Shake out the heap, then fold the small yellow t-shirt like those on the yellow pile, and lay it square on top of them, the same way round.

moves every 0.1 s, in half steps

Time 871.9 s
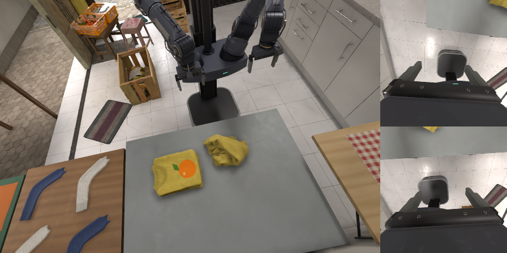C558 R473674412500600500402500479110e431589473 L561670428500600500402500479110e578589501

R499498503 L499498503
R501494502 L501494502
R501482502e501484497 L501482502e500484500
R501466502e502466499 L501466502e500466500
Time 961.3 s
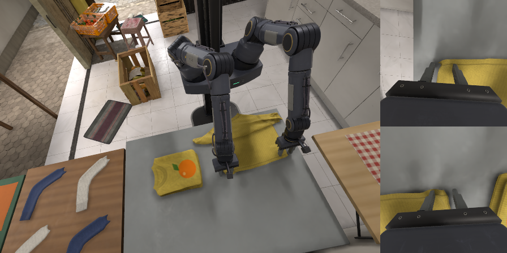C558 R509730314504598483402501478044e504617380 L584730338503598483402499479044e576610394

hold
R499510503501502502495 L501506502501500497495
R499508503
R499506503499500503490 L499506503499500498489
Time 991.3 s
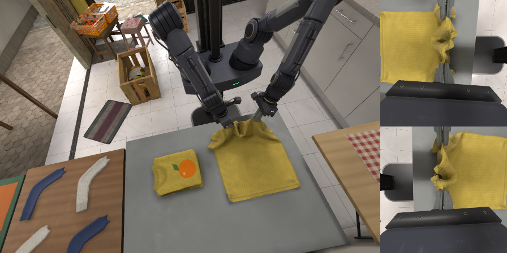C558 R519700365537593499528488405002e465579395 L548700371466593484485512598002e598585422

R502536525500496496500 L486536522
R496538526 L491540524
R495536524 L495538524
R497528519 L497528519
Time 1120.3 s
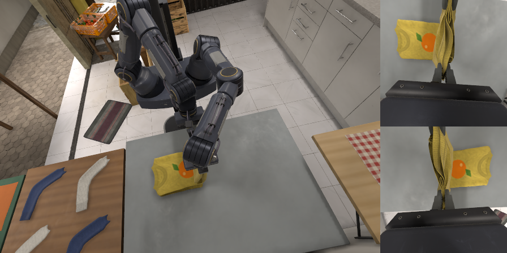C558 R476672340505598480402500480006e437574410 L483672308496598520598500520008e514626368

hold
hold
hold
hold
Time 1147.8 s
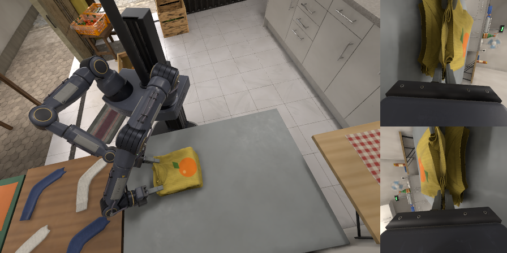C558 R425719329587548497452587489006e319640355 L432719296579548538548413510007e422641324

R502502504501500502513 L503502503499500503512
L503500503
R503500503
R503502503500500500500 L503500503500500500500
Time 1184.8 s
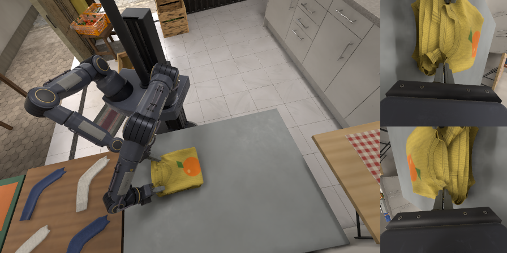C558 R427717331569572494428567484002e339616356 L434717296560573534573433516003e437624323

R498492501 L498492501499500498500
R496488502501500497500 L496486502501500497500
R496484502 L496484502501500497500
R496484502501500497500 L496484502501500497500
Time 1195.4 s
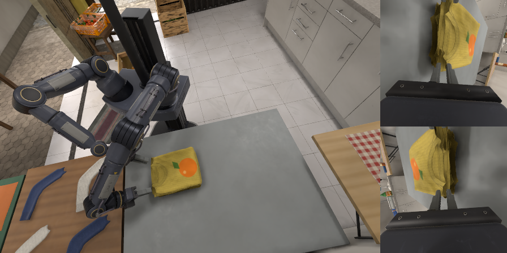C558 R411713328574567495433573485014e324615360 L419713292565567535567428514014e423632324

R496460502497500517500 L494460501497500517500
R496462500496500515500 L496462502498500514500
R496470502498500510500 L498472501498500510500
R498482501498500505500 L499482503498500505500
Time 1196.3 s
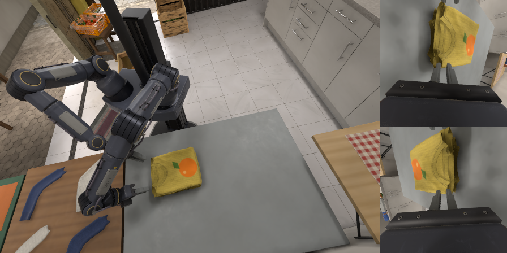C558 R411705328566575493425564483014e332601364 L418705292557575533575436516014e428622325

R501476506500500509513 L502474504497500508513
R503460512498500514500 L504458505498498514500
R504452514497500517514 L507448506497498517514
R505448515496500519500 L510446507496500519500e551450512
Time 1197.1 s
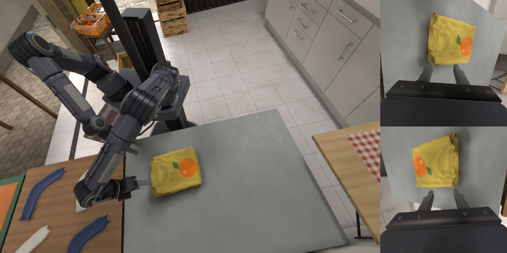C558 R412687333548587489413546481051e352578382 L421687294539587529587455519051e444603331

R513448520497500517508 L516448512497500517508
R516450521497500517500 L517450514497500517500
R518452525497500517507 L518450516497500517507
R518454527496500515500 L520452515498500514500
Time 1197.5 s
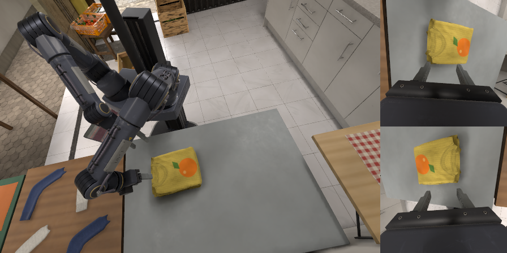C558 R416677337537592487408534480066e362571394 L425677296528592527592466520066e454594338

R520456526496500515504 L523454516498500514504
R517462523497500512500 L520462515497500512500
R514472518498500510500 L512472512498500510500
L505486506
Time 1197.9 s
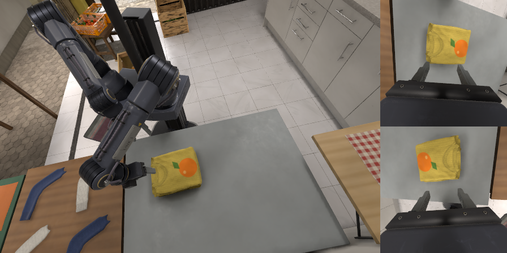C558 R420669341529595485405525480070e367568404 L429669299520595525595475521070e461588344

R502494504499500503500
L499498503500500500500
hold
hold
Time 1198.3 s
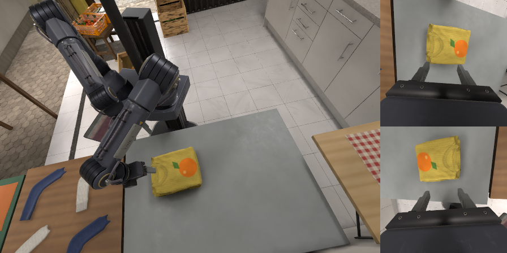C558 R420669341527595484405524480070e368568404 L429669299519595525595476520070e462588345

hold
R497500503
hold
hold
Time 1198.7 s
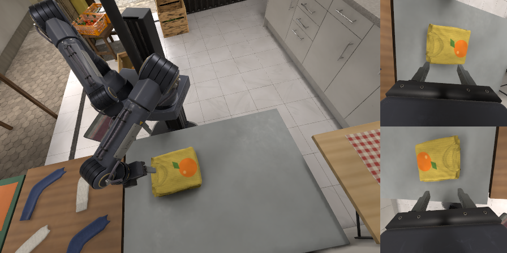C558 R420669341528595485405524479070e368568404 L429669299519595525595476520070e462588345

hold
hold
hold
hold
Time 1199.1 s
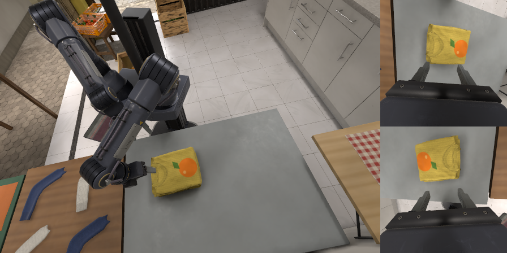C558 R420669341528595485405524479070e368568404 L429669299519595525595476520070e462588345

done
